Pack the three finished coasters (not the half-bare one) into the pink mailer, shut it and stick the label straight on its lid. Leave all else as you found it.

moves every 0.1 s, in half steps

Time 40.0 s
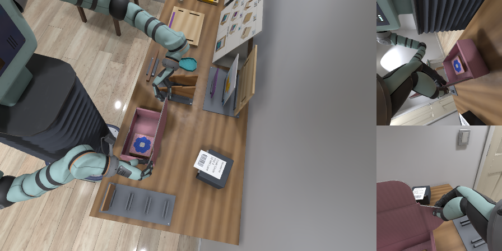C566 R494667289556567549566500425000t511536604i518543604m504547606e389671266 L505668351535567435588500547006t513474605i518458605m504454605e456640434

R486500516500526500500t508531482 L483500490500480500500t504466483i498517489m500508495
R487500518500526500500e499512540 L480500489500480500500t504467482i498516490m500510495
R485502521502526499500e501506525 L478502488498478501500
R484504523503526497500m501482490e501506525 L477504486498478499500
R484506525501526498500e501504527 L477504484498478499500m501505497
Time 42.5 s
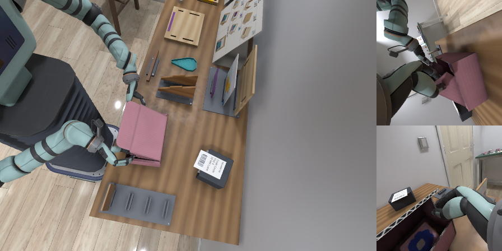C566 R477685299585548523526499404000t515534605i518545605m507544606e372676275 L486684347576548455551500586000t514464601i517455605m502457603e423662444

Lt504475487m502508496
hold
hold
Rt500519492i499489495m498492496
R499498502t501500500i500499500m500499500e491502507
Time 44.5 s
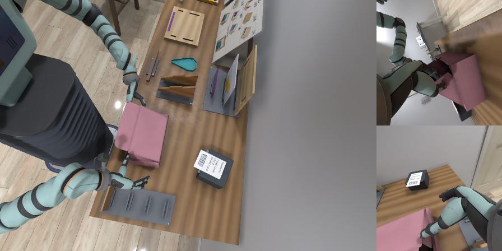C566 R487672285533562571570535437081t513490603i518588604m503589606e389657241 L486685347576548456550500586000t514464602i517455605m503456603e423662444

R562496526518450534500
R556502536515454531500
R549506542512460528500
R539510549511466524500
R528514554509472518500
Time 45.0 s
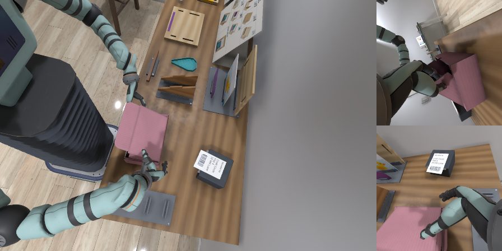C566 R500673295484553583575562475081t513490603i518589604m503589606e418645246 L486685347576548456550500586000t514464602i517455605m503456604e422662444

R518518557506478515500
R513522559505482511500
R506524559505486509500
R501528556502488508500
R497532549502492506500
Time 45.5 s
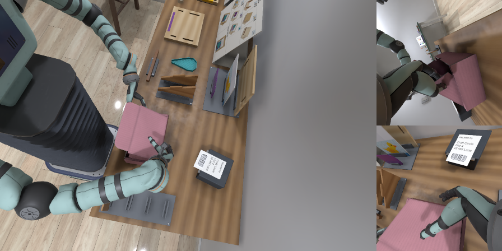C566 R503680311464546581570571491081t513490603i518589604m503589606e429643259 L486685347576548456550500586000t514464602i517455605m503456604e422662444

R493534540
R494522523500500500500
hold
hold
R498496499
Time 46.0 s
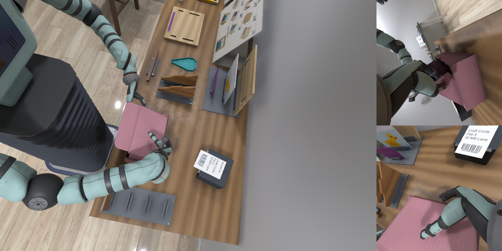C566 R502685316462545581569572493081t513490603i518589604m503589606e430645264 L486685347576548456550500586000t514464602i517455605m503456604e422662444

Lt504476486m501511493
R498498499t500503501i500497501m500498500 Lt503481491i499517491m501508495
R493502498501502498500m500497500 Lt501493498i500506498m500503499
R491504498501504496500 Lt500501500i500499500m499500500
R489506497499504496500 Lt500501500i500499500m499499500
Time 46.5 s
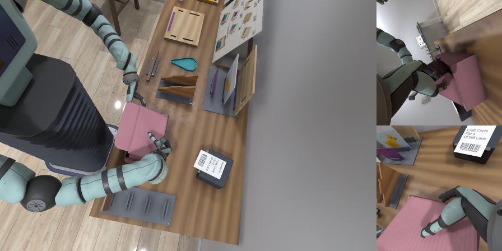C566 R501685316464545582570571492081t513492604i518585606m503587606e428647262 L486685347576548456550500586000t514465603i518454606m503455604e422662444

R489506497499504496500 Lt500502500i500498500m500498500
R491502498 L498498501t500502500i500498500m500498500
L492492500t500506500i500493499m500494500
L479486506t499515501i500488500m500488501
Rm500499500 L470482511t499516502i500486500m500485501
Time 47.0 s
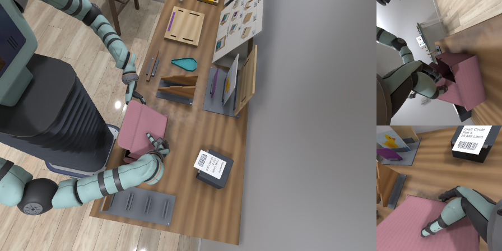C566 R500687316466546582571569490081t513493604i518585606m504587605e426648261 L484684348575549456551500586012t514472603i517447605m503449604e421662445

L463482510506502498500m500488501
L460482507513504494500
L458482499523508492500t500503500
Rm499499500 L456480492534512486500e506506486
L452480487543514484500e520508474
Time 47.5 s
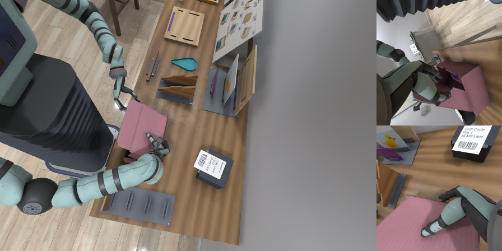C566 R500687316466546582571569490080t513493604i518585606m504586605e426648261 L473680349576550460555482582035t513484604i518437605m503437605e418663446

L451480483547514482500e537506462
L457476479550514479500e556502449
L461474474555516480500e570500430
Rm500499499 L468472469557516480500e578496409
R498498499 L474470466559516479500e578490393
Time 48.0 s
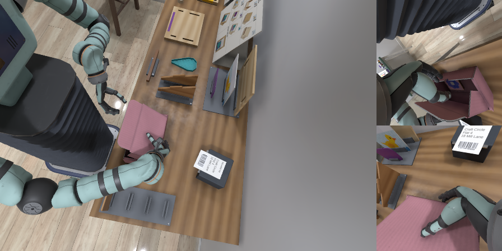C566 R500686316466546582571569490080t513493604i518585606m503586605e426648261 L463675344581552473557441557036t513485604i518437605m503437605e433663430

L478466460560518479500e571484376
Rm500499500 L484462457560520479500e576462372
Rm500500501 L491462453554518478500e596422383
L501462452546514481500e606382397
L515460452534508486500e584376416
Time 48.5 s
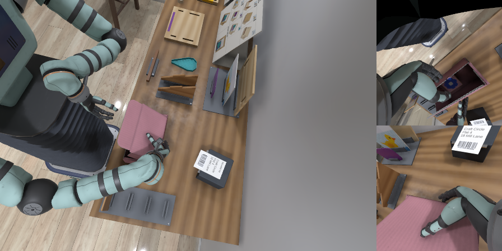C566 R500687315466546582571570490081t513492604i518585606m503586605e426648261 L460664331589544486545411504036t513485604i518437605m503437605e457646398

L523462456521504494500e551400438
L514476475e522448469
L503490495502502499500
L499496502
L499496502
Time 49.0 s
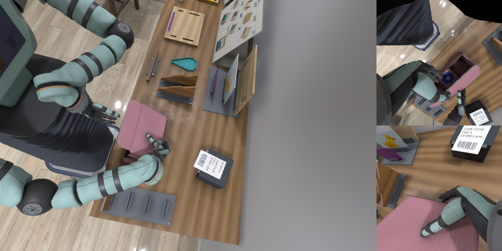C566 R500687315466546582571570490080t513492604i518585606m503586605e426648261 L463660325590542488541409494036t513485604i518437605m503437605e464632389

Rt499500500 L501498502t500497500i500503500m500503500
L508502500499500504500t500495500i500505500m500505500
R496496501501502502500 L516506499500500506500i500505500e497512511
R496496501501502504500 L521508500502502506500t500496500i500505500m500505500e501506512
R496496501 L521506500502502506500t500496500i500505500m500505500e499506511
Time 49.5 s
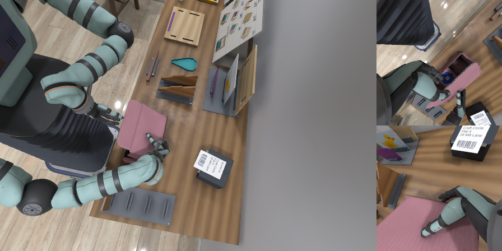C566 R500686315466545582570571490081t513492604i518585606m503586605e426648261 L467661324588546487545411493026t513480604i518442605m503442605e464634391

R496496501501502504500 L521506500500502506500i500505500m500505500e494512510
R494496502499502504500 L519508501500502506500t500496500i500505500m500505500
L511504501500500500500t500496500i500505500m500505500
L502500501499500496500i500505500m500505500
L498498501498500494500t500496500i500506500m500505500
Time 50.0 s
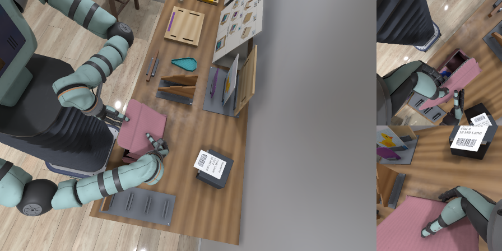C566 R499686315466545583568572489081t513492604i518585606m503586605e426648261 L471664324587548487547412493013t513475604i517449606m503449605e463636393

Rm501500500 L496498501498500494500t499496500i500506500m500505500
L496496501498500494500t499496500i500506500m500505500
L497498503500500492500t500496500i500506500m500506500
R498496501501500502500 L495504504498500480500t500495500
Rm499500500 L490510503496500470500t500497499i500504498m501501499
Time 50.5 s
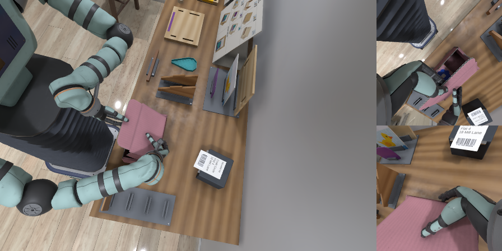C566 R499686315465544583568573490081t513492604i518585606m504586605e426648261 L471664324591539486538408494002t512471605i518457606m503457606e462637393

R501496502501500502500 L488514503495500466500t502484494i499510495m501504497
R501496502501500502500 L490514503494500464500t504471485i498517491m501508495e484526501
R499496502501500504500 L490514503494500464500t505465480i498519488m501510494e485522498
L490512503494500464500m500508495e489516497
R498498501501500502500 L492512502494500464500t505465481i497521488m501510495e487518498
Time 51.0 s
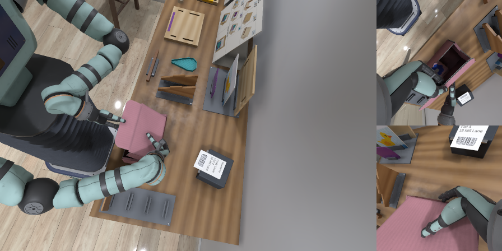C566 R500686315464543583566574490081t513492604i518585606m503587605e427647261 L469667325599506485506400499000t512470604i518460605m501458604e458643392

R498498501499500502500 L496512501495500466500t505466481m503511494e489514497
R499496502499500502500 L498514501495500466500
R499496502501500504500m500499500 L499514502495500466500
R499496502 L499512502495500466500
R499496502501500502500 L499512502495500466500
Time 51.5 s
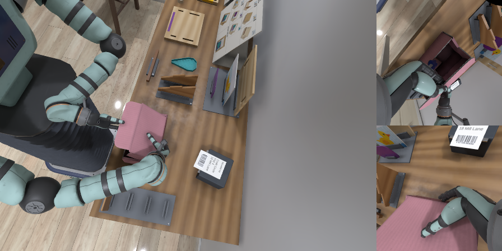C566 R500686315463541583564576491081t513492604i518585606m504587605e428646262 L469671324596475486475403503000t513469604i518459605m504458604e455647390

Rm499498500 L501514502495500466500
L504514501495500466500
L504512501495502466500
L504512501495502468500
L506514500495500468500e481518491
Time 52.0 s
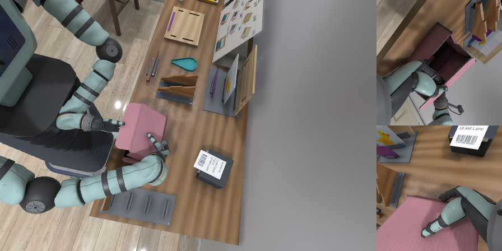C566 R500686315463541583564576491081t513492604i518585606m504587605e428646262 L469674324583446487447416508000t513469604i518459605m504458604e451649387

R498496501 L506512500496500470500e477522494
L507512502497500482500
Rm500498501 L507512502
L509510502501500502500
L508510500
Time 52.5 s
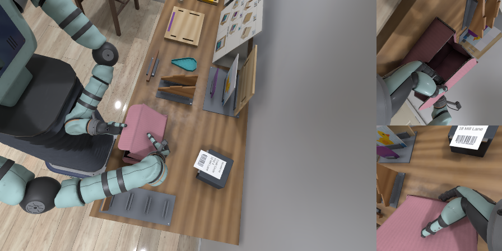C566 R500686315463541583564576491081t513492604i518585606m504588605e428646262 L471678324575435488436424510000t513470604i518460605m504459604e448652385

Rm499496501 L508510500500500508500
Rm499495501 L511508501501500512500
Rm499494501 L513506501502500514500
L512504499502500514500
R497498503m499493501 L506502500
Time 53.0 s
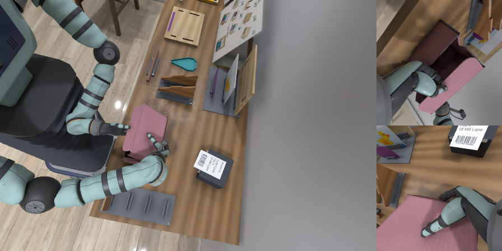C566 R500686315463541583564576491081t513492604i518585606m504589605e428646262 L474681324581443487443418509000t513468604i518459605m504458604e450650385

L502500501501500504500t504468482m501511493
Rm499492501 L501498502
hold
hold
Rm499491500 L494496500503498518500t503475488i498516491m502509494
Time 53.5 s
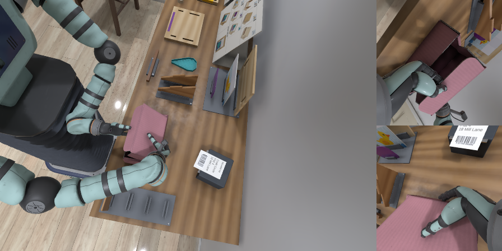C566 R500686315463542583564576490081t513492604i518585606m504588605e428646262 L474681324581443487444418509000t512468603i518459605m502459605e450650385

L490496501506498536500t501491497i499506498m501503498
L492500500506500544500t500501500i500499500m500499500e524478510
Rm499491501 L496504501507500546500t500501500m500499500e526472509
L498502501507500548500t500500499i500498500m500498500
L499500502507500548500t500498499i500497500m500497500
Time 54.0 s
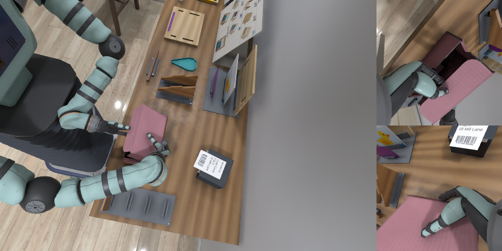C566 R500686315463541583564576491081t513492604i518585606m503587605e428646262 L473683323597479485479402503005t512475605i518458605m502457605e455645389

L499498502507500546500t500500499i500491500m500492500
L496498501507500546500t501503499i501484499m500489500
L496498501508500550500i500484499
R495496504500500500500 L498496501508500552500i500492500m501495501
R492498502498500494500 L497498503508500550500t501499500i500499501
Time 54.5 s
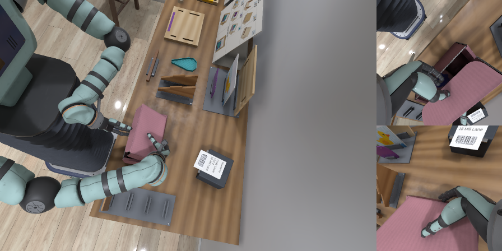C566 R500686315463541583564576490081t513492604i518585606m503586605e428646262 L472684323597519485519402497024t513482604i518443605m502446605e460640392

R488500503498500486500 L495500504508500550500t501497500i500503500
R485502504498500478500m499492501e468530490 L497504503507500546500
R483504505496500472500 L496506501505500540500t501495500
R483506505495500468500 L494508502503500532500t500496500
R485506504494498464500 L492508502503500526500
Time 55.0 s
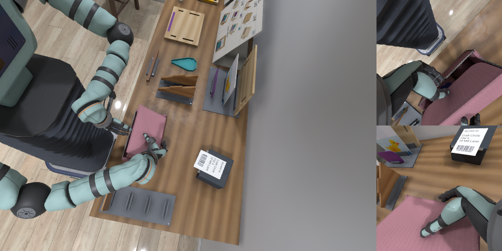C566 R498688315474551582580559488080t514491604i518585606m503584606e419653259 L471688324580559488558419491018t514476604i518445605m503446605e463637394

R485508504494500464500m499495500 L492508502502500516500
R485510504495500466500t497502501m500497500 L490508503t498504501
R487510506495500468500t497505501i500499500 L490506503t498506502
R487512506495500466500t496511502i500495501 L490502503t498508502
R489512505495500466500t496513503i500494502 L480488504t499510502
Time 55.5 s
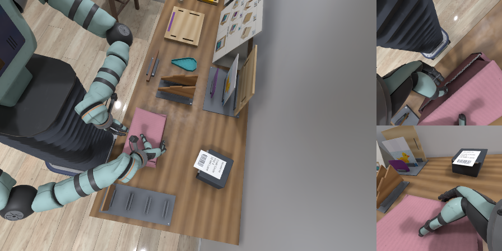C566 R496690316491561579594531486077t518492604i517581607m503581606e408661258 L468691324576564489563423490014t513472603i518445605m503446605e462638394

R491512505496500470500t495509502i500499500 L473472506t499511502
R493510504496500478500t496505501 L477464507t499508501
R495508504498500484500t496501500i500502499 L486464508t500499500
R497506503498500486500t497500500 L490464509t501495499
R495506504497502488500t497500500i500502499m500498499 L490466509t501494499
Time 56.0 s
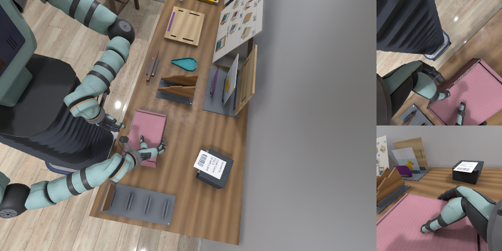C566 R495693316503563577598513486071t516497605i518580606m503580606e401665259 L463682326576564489563423490022t512480605i518445605m503446605e465633394

Rt497499500 L493478506
R497500503i500502500
Ri500501500m500499500
Rt496499500
R498496501499498498500t496499499 L501492502t500503500i500496500m500496500
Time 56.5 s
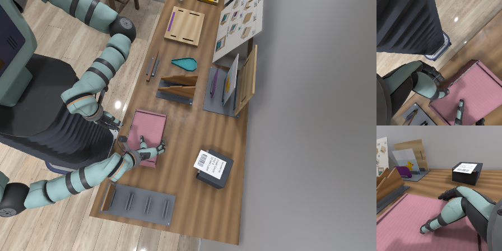C566 R495693316505564577598510485073t516496605i518582606m503580605e400665260 L463680326576564489564423490019t513477604i518445605m503446605e466632394

R502476493499494496500 L515472502t500506500i500493500m500493500
R508456483494488493500 L532452503499500498500t500506500
R509452479488476487500t499498499i500503499m500506500 L540456507498500494500
R505462482485464484500t500497500i500504499m500507500e531466470 L543470513498500492500
R504472484482454480500e536466479 L542484515497500490500
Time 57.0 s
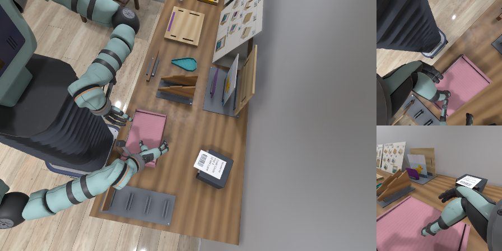C566 R496685312497570572600501503078t513494604i518585605m503584605e405659253 L471671328578562488561421491031t513482604i518439605m503439605e469625397

R504478486481448476500 L540492518497500490500
R502480487479446477500 L541496520499500490500
R503478489478446475500 L543496519499500488500e498510523
R502478487478446475500 L542496517497500488500e496512524
R501480487476448476500 L540496518497500490500e498508523
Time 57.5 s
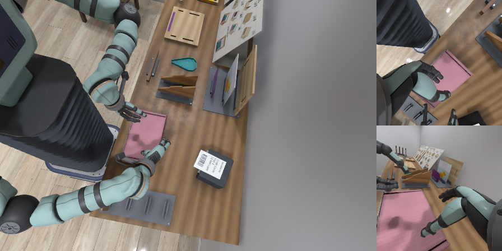C566 R497680307483584551584485552081t513493604i518586605m503586605e416650251 L484670332583554487553416492032t513483604i518439605m503439605e469627404

R501480487476448476500 L540494518497500490500
R499482488479446477500 L540494518499500488500
R499480488477446477500 L540496518499500488500
R499480488477448477500 L541496520497500490500
R499480488479448477500 L540496518497500490500
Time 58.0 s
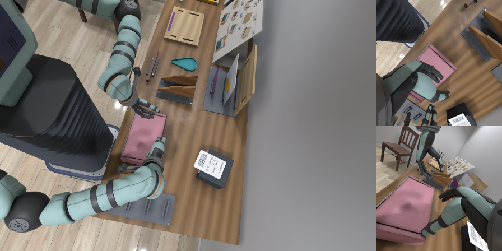C566 R498676302485596523543485589081t513493604i518586605m503586605e426642252 L496670337588545486545411494032t513483604i518439605m503439605e468627410

R499480488478446475500 L540496518497500490500
R499480488476446476500 L540494518497500488500
R497482488479452479500 L538494516497500490500
R498488492488470487500 L522496510500500494500
L505498505
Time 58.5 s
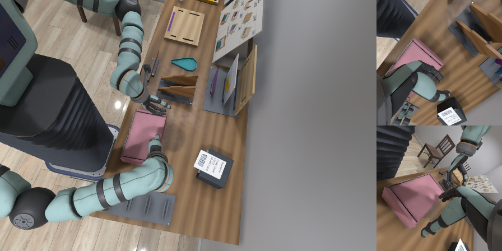C566 R498672298500600502498498600081t513493604i518586605m503586605e432635254 L507669341591538485537407496032t513483604i518439605m503439605e468627414

L498498501
hold
hold
hold
B501499495
B502497481
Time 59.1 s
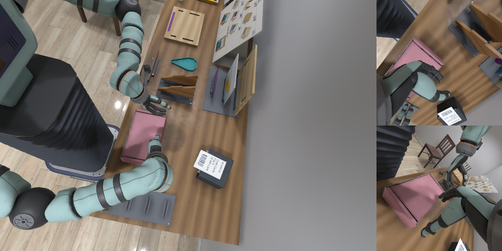C566 R498672297500600502499498600081t513493604i518586605m503586605e432635254 L507669340591537485537407495032t513483604i518439605m503439605e469627414

B504493463
R497498497 B506491452
R497498492500500500500 B506491451
B505492460
B503495477
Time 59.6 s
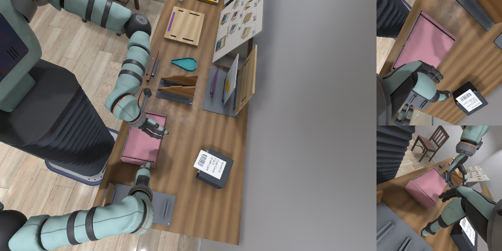C566 R490673273500600502515498599081t513493604i518586605m503586605e417635241 L505669314588538471536407489032t513483604i518439605m503439605e479627394

R495494509
hold
hold
hold
hold
